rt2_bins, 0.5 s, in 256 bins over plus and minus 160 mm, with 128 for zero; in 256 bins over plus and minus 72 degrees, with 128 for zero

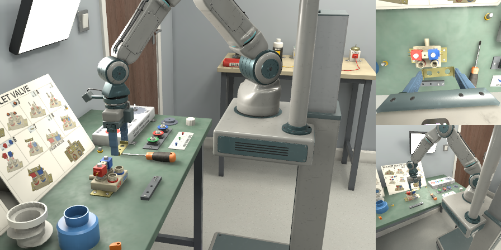R 419 355 114, -1 0 -100, 11 -99 0, 79. Base. Camera -77 1350 603, 26 -90 -36, -96 -28 0

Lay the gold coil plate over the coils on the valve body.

0 153 153 120 128 127 122 96 128 128 128
